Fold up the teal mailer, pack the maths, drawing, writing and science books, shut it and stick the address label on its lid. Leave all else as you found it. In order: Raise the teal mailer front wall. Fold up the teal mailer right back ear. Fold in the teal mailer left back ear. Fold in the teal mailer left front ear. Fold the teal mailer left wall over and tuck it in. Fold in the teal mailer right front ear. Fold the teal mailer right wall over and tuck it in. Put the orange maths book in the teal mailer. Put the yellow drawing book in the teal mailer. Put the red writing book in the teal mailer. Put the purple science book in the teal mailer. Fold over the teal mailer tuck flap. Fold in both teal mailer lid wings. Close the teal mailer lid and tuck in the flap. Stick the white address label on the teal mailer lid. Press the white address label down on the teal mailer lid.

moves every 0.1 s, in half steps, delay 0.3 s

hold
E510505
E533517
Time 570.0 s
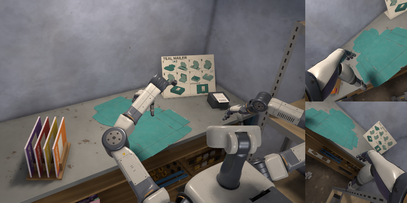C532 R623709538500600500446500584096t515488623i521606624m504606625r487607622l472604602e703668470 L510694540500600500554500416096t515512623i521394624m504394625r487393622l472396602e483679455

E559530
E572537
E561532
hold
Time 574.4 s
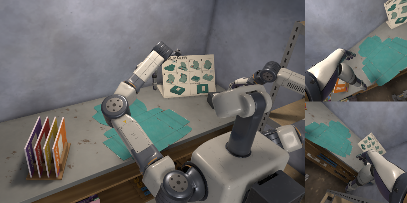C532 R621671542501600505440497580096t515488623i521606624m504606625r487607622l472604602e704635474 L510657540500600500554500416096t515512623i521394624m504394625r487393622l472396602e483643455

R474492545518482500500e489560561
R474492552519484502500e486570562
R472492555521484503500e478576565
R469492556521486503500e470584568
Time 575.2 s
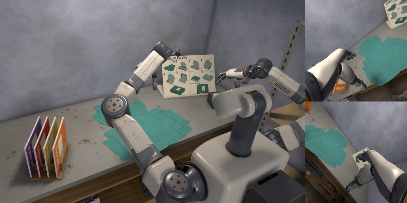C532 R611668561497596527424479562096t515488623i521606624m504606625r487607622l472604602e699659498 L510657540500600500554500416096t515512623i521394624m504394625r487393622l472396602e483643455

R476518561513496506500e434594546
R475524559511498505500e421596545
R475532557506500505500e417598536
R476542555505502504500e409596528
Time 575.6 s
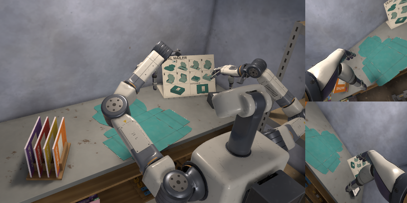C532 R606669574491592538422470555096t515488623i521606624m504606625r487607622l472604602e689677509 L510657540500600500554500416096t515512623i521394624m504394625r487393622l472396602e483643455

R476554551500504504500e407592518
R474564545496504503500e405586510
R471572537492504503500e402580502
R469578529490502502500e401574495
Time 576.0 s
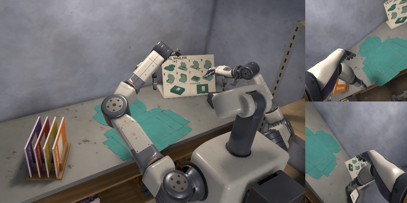C532 R601676585487590541423465554096t515488623i521606624m504606625r487607622l472604602e673696517 L510657540500600500554500416096t515512623i521394624m504394625r487393622l472396602e483643455

R466582521487502500500e401568489
R465584514486502498500e406558484
R462586506484500497500e410552480
R461588499484498497500e414546475
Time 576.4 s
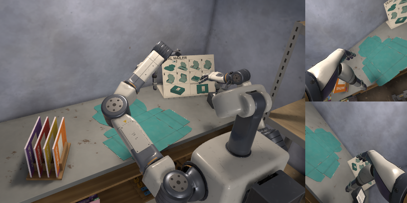C532 R595690592486592536425466557096t515488623i521606624m504606625r487607622l472604602e654712518 L510657540500600500554500416096t515512623i521394624m504394625r487393622l472396602e483643455

R461582493484498497500e420540473
R459578488484498497500e427532472
R461570484484496497500e433526473
R465564481486496498500e443522475
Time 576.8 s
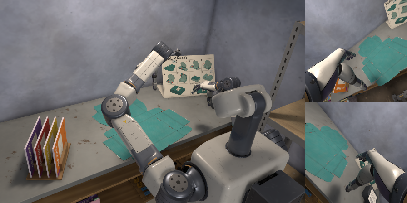C532 R588708592487596525425474560096t515488623i521606624m504606625r487607622l472604602e636723514 L510657540500600500554500416096t515512623i521394624m504394625r487393622l472396602e483643455

R469554481487496499500e451518477
R473546483488496497500e459512479
R478534485492496498500e467508485
R484524488495498497500e476506489
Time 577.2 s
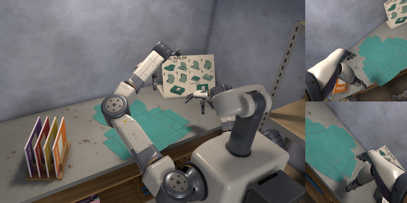C532 R580721589488598515423481561096t515488623i521606624m504606625r487607622l472604602e623729509 L510657540500600500554500416096t515512623i521394624m504394625r487393622l472396602e483643455

R492516494496500498500e487504494
hold
hold
hold
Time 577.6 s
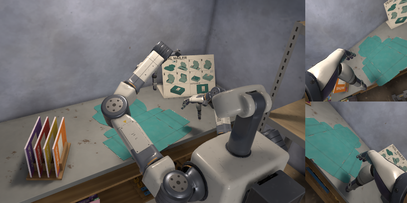C532 R577728586489599509421486560096t515488623i521606624m504606625r487607622l472604602e616731505 L510657540500600500554500416096t515512623i521394624m504394625r487393622l472396602e483643455

B503500500
B514500500
B530500500
R496504505 B545500500
B553500500
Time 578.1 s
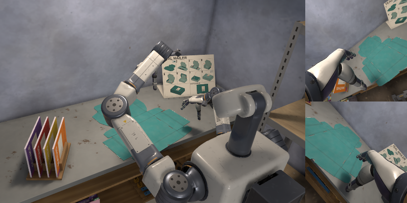C532 R576728586489599509421486560096t515488623i521606624m504606625r487607622l472604602e615731505 L510657540500600500554500416096t515512623i521394624m504394625r487393622l472396602e483643455

B554500500
B549500500
B536500500
B519500500
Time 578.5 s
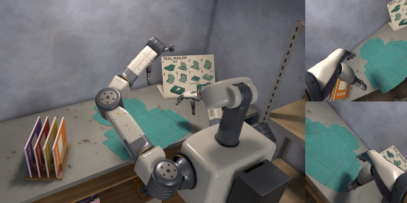C532 R567728599489599509421486560096t515488623i521606624m504606625r487607622l472604602e606731519 L501657554500600500554500416096t515512623i521394624m504394625r487393622l472396602e474643468

hold
hold
hold
R500500500
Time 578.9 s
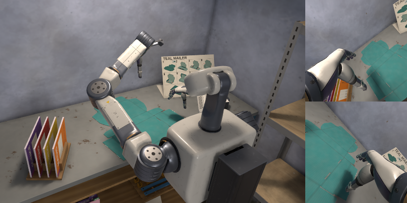C532 R558729614489599508421487560096t515488623i521606624m504606625r487607622l472604602e598731532 L492658569500600500554500416096t515512623i521394624m504394625r487393622l472396602e465643482

hold
hold
hold
hold
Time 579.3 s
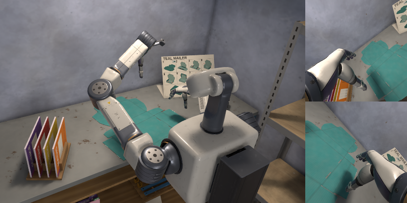C532 R559728612489599509421486560096t515488623i521606624m504606625r487607622l472604602e598731532 L493657567500600500554500416096t515512623i521394624m504394625r487393622l472396602e466643482

hold
hold
hold
R500506500 L499506502
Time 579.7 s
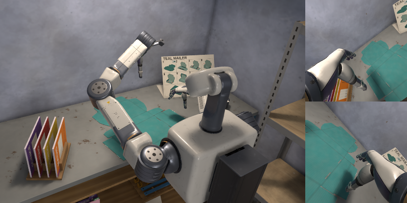C532 R559728613489599509421486560096t515488623i521606624m504606625r487607622l472604602e598731532 L493657567500600500554500416096t515512623i521394624m504394625r487393622l472396602e466643482

R500520500e500518500 L500520500e500518500
R500536500e500536500 L501536498e500536500
R500550500e500548500 L500550500e500550500
R499550502e501548498 L499550502e498550499
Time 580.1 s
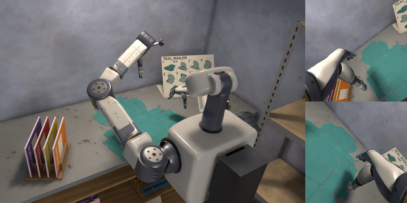C532 R559728613489599509421486560096t515488623i521606624m504606625r487607622l472604602e598731532 L493657567500600500554500416096t515512623i521394624m504394625r487393622l472396602e465643482

R500544500e500544500 L499544502e500544500
R500530500e498534504 L500528500e503532499
hold
hold
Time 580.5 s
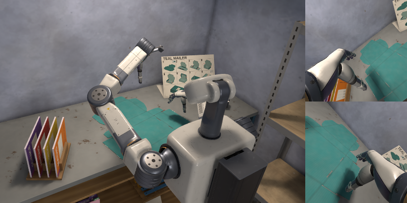C532 R559737613489599509421486560096t515488623i521606624m504606625r487607622l472604602e598739532 L493666567500600500554500416096t515512623i521394624m504394625r487393622l472396602e465651482

hold
hold
hold
R500500500
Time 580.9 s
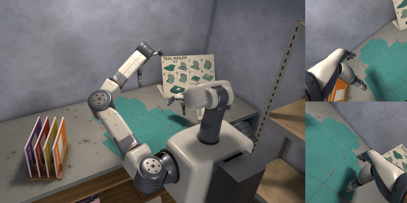C532 R559741613489599509421486560096t515488623i521606624m504606625r487607622l472604602e598743532 L493670567500600500554500416096t515512623i521394624m504394625r487393622l472396602e466655482

L500504500
L498514499498502499500
L494530499e490528502
L489546499496504498500e486548502
L487562499497506496500e484564506
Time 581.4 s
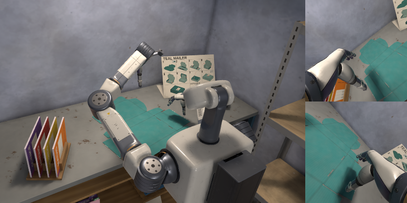C532 R559741613489599509421486560096t515488623i521606624m504606625r487607622l472604602e598743532 L493670567500600500554500416096t515512623i521394624m504394625r487393622l472396602e466655482

L484576497497508496500e478576499
L483586494497508496500e479588497
Re501500498 L478598490495506496500e480600491
L475604484495504496500e482612483
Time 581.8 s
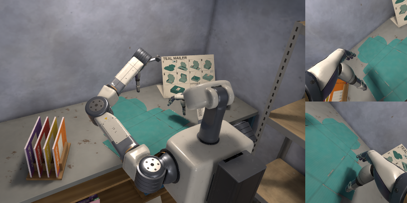C532 R559741613489599509421486560096t515488623i521606624m504606625r487607622l472604602e598743532 L491680567502600498551498414096t515512623i521394624m504394625r487393622l472396602e463663482

L473612477495504496500e483616474
L470612470498502495500e488622465
L470612464e493620459
L467610458497498496500e499618451
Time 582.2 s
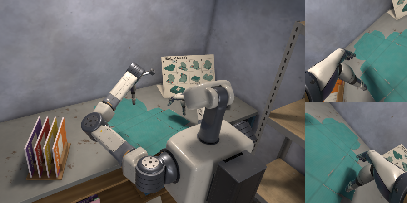C532 R559741613489599509421486560096t515488623i521606624m504606625r487607622l472604602e598743532 L487699565504600496548494412096t515512623i521394624m504394625r487393622l472396602e459682480

L467604453e502606448
L467598449496496500500e507600443
L469590448497494501500e509592443
L471578449497492501500e513578444
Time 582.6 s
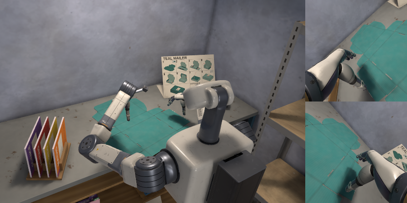C532 R559741613489599509421486560096t515488623i521606624m504606625r487607622l472604602e598743532 L480720557507600494548492412096t515512623i521394624m504394625r487393622l472396602e457706473

L475568451496494503500e511564448
L480554458496494503500e512550455
L483544466e510538465
L487530476497496501500e507526475
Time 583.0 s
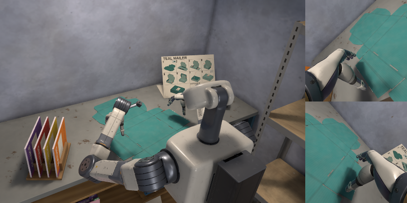C532 R559741613489599509421486560096t515488623i521606624m504606625r487607622l472604602e598743532 L474737547507600493551490415096t515512623i521394624m504394625r487393622l472396602e459724461

L493516486e504514486
hold
hold
hold
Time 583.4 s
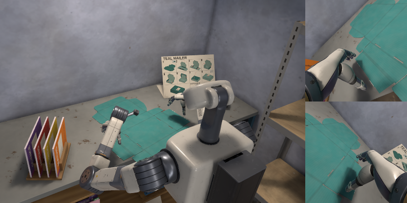C532 R559741613489599509421486560096t515488623i521606624m504606625r487607622l472604602e598743532 L471745541506599491554490416096t515512623i521394624m504394625r487393622l472396602e461732454

hold
Lr500504501
Li501500500m501500500r500524499l501512505
Li502500500m502500500r501558481l504543504
Li502500500r502559455l507562480
Lr503536450l505549456
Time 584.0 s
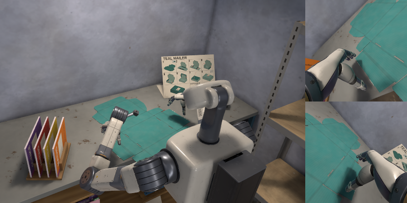C532 R559741613489599509421486560096t515488623i521606624m504606625r487607622l472604602e598743532 L471745541506599491554489416096t515512623i521394624m504394625r488394622l472396602e461733453

Lr501510469l503521458
Lr501501490l500501477
Lr500500498l501499495
Lr500500498l501500498
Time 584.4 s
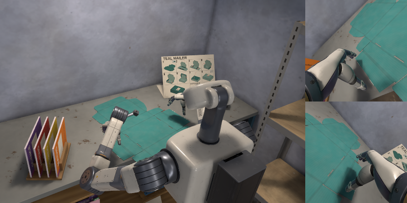C532 R559741613489599509421486560096t515488623i521606624m504606625r487607622l472604602e598743532 L471745541506599491554489416096t515512623i523394624m506394625r490460575l478462574e461733453

Rr500497501 Lr500499496l500500498
Ri501500500m501500500r500476499l501488505 Ll500500498
Ri502500500m502500500r501442481l504457504 Lr500500498
Ri502500500r502441455l507438480 Lr500500499l500500499
Rr503464450l505451456
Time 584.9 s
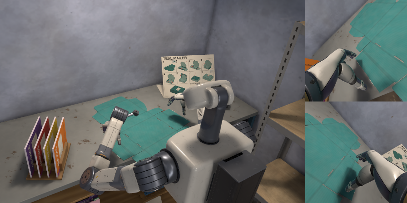C532 R559741613489599509421486560096t515488623i521606624m504606625r487606622l472604602e598743532 L471745541506599491554489416096t515512623i523394624m506394625r490460569l479462561e461733453

Rr501490469l503479458
Rr501499490l500499477
Rr500500498l501501495
R499504506498502499500r500500498l501500498
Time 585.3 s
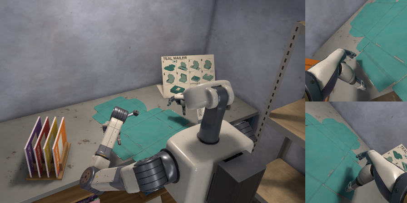C532 R559741613489599509421486560096t515488623i523606624m506606625r490541581l478540584e598743532 L471745541506599491554489416096t515512623i523394624m506394625r490460566l479461560e461733453

R495514520495504496500r500501496l500500498
R491528542493510492500r500500498l500500498 L496506503
R485544564490516489500r500500498 L489518510
R482554580486520487500l500500499 L477534520
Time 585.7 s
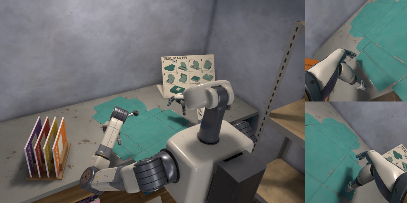C532 R559741613489599508422486561096t515488623i523606624m506606625r490540570l479538562e598743532 L471745541506599491554489416096t515512623i523394624m506394625r490460566l479461559e461733453

R481562588485520484500 L466552530
R481562588487520485500 L459562536
R483560578489518486500 L462564533
R487552560492516489500 L472556527
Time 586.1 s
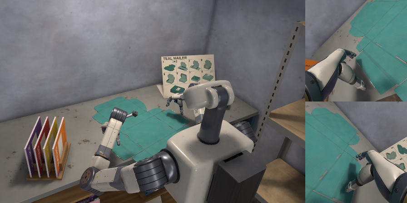C532 R557748624496600502427496568096t515488623i523606624m506606625r490540567l479539560e595737538 L469748542506599491554489416096t515512623i523394624m506394625r490460566l479461559e461733453

R493546534496510494500 L484546515
R499536511 L494534504
R511522490 L503518495502502501500
R522508477501500498500 L504510491500506500500
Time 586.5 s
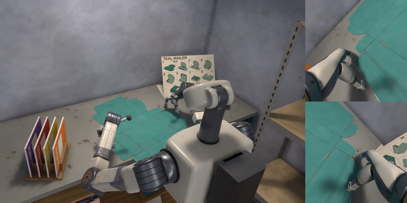C532 R554760638505600492436510576096t515488623i523606624m506606625r490540567l478539559e591723548 L462760549506599491554489416096t515512623i523394624m506394625r490460566l479461559e463734454

R530506470 L497510496498510499500
R533506467498500499500 L491508505498512499500
R534506465m500497501 L489508508498512499500m501502501
R535506463 L489508510496510498500
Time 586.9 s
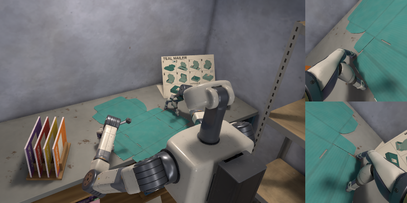C532 R556764638506600492437510577096t515488623i523606624m506608625r490540567l478539559e592724547 L461764549505600492552491415096t515512623i523394624m505391624r490460566l479461559e463735452

R534506461m500496501 L490508511m502498501
R534506461i501499500 L494508513m501496500
R530506465 L496510514m501494500
R524500472 L497504512m501492500
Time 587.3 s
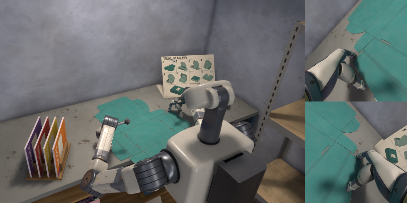C532 R562764631506600493437509577096t515488623i523606624m506608625r490540567l478539559e596733542 L460764550504600492546491412096t515512623i523394624m506398625r490460566l479461559e462734452

R512482484 L497486507m501492500
R504470495e493494506 L499472502m501492499
R500474500 L499474502m500498499
Rm500501499 Lm499502500
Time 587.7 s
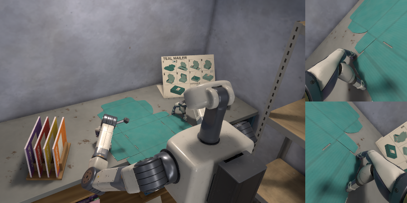C532 R567764625506600493437509577096t515488623i524606624m506607625r490540567l478539559e600740537 L459764552504600492546491411096t515512623i523394624m507398626r490460566l479461559e462733454

Rm500502499 Lm499503500
Lm499503500
Rt500502501i499498501m500497500 L500500500t500498501i501503501m500504500
R496498480503496508500t500512501i499484501m500487500 L513496506500506500500t500488501i500515501m500513500
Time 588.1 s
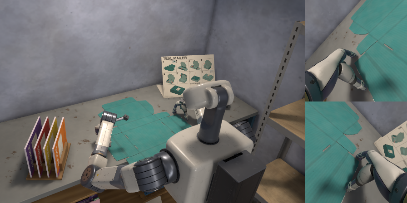C532 R568760624506599492438510577096t515488623i524605624m506605626r490540567l478539559e600739537 L458760553505599491545490411096t515512623i523394624m507391625r490460566l479461559e462732456

R493494453509488518500t500511501m500487500 L530490516503514499500t500489501
R492494428514482526500t500513500i500488500m500487500 L555482528504524500500t500487500i500511500m500512500
R493494417517480530500t500512500i501489500m500488500e538562423 L571478538504532500500t500488500i500510500m500512500
R492494414516480532500t500513500i500489500m500488500e550556422 L583478544504538500500t500487500i500511500m500512500
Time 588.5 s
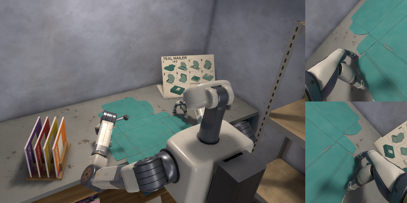C532 R568760623505600492437509577094t515492624i523600625m506601625r490540567l478539559e600740537 L459760553505599490544489411094t515508624i524400626m506398625r490460566l479461559e462732456

R492494414516478532500t500507500i500495500m500495500e561550422 L586480547504540500500t500493500i500509500m500511500
R489494415515478534500t500505500i500497500m500495500e551542420 L588490548506540501500t500495500m500505500
R490494413515478534500t500504500e547538418 L588498548506540501500t500497500m500503500
R487494414515478534500t500505500i500497500r500501499e550530417 L588508548507540499500t500496500i500503500m500502500
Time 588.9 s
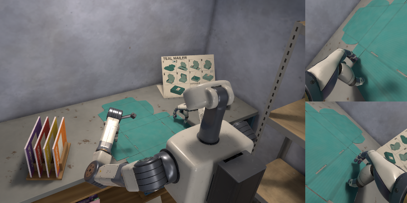C532 R566758608487599503428489568059t515509624i524582625m506584625r490540567l478539559e606751522 L471756560503600492526492404061t515492624i523417626m506415625r490460566l479461559e465730461

R489496415515478534500t499500500i500499500e554524417 L587516545505540498500t499500500i501500500m500501500
R491496416515478534500t499500500e559516417 L586520547506540501500t500499500
R491496416515478534500t500499500e554512417 L588520548506540501500i500499500
R490496418515478534500e553506421 L583520544507536499500
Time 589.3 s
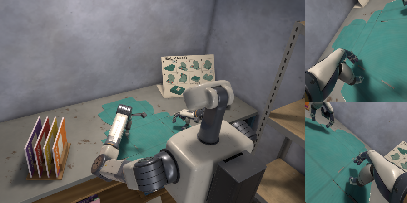C532 R562757592465593510424465555049t515515624i524579625m506579625r490540567l478539559e616759507 L489755569501600496499496400050t515486624i523422626m506421625r490460566l479461559e471729470

R489498415517478534500e547502423 L580522542505534498500e539482538
R488498417518478533500e549496428 L556528531504526500500e520478527
R488498417516480532500e550490435 L530534516e504482515
R487496419516480532500e537490440 L509538504e495492502
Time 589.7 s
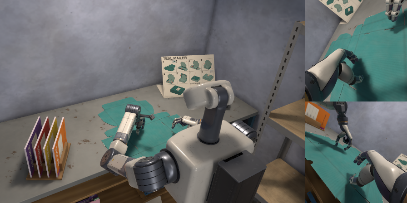C532 R560755575444582514427443538049t515514624i524578625m506579625r490541566l478539559e626761491 L506759578500600499472499404049t515485624i524421626m506421625r490460566l479461559e480726478

R488498417515478534500e526490444 L500534500501500498500e495500497
R486510421516478532500e520492452 L498532499e497504496
R487532430514478531500e521490461 L496532498
R487558452509484522500e516494479 Li500499500
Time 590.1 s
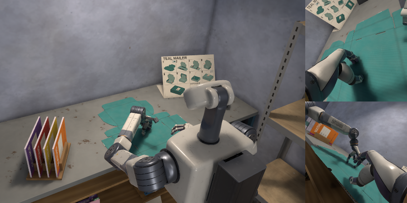C532 R557754561428568514436427523049t515514624i524578625m506579625r490541566l478539559e636760477 L514764582500600501461500408049t515485624i524422626m506421625r490460566l479461559e482723482

R489578481505492513500e501500494 Lt501498501
R487572509
R478546532 Lt501497501i501498500
R472520542 L496532498500500500500
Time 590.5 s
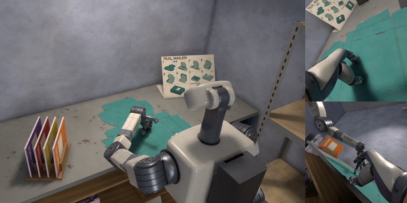C532 R554758544413548509452413505049t515514624i524578625m506579625r490541566l478539559e639758469 L514764583500600501461501408050t514487624i523422625m506421625r490460566l479461559e482721482

R471504544 Lt502497501
R478488532
R489476519
R493462510499500493500 Lt502496500
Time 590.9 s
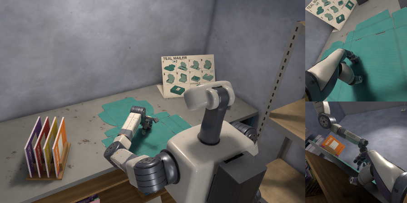C532 R550767548412546508454411504049t515514624i524578625m506579625r490541566l478539559e635760473 L514764583500600501461501408050t514486624i524421625m506421625r490460566l479461559e482721483

R492456507499500484500 Li500499500
R489454508497500479500t500501500
R485454513498500477500 Li499499500
R480456519498500477500t499505500
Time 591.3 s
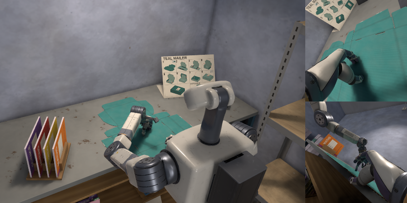C532 R548763552413548508452412504050t515514624i524578625m506579625r490541566l478539559e635760478 L514764583500600500460500408050t515486625i524421625m506421625r490460566l479461559e482721483

R477458525498500475500t499507500 Lt502495500
R473466529498500475500t499509500
R471472533498500475500t498511500
R467478538498500475500t497512499
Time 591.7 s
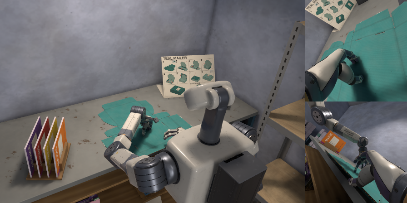C532 R545755553421561507440421505055t516509624i524578625m506579625r490541566l478539559e642757485 L514764583500600501460500408050t515486624i524421625m506421625r490460566l479461559e482721483

R465486541497500474500t497514499 Lt502495500m500500501
R464494543498500475500t497514499
R464500545498500475500t496515499 Lt503494500i500501500
R464508545498500475500
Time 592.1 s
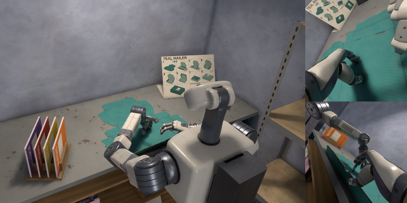C532 R541750558432573506427432506055t517509625i524578625m506579625r490541566l478539559e644753500 L514764583500600501460501408050t515486624i523421625m506421625r490460566l479461559e482721483

R464518545498502475500t495514498
R465528541498500475500
R466536539498500475500 Lt503493500
R470544537499500479500t495506499
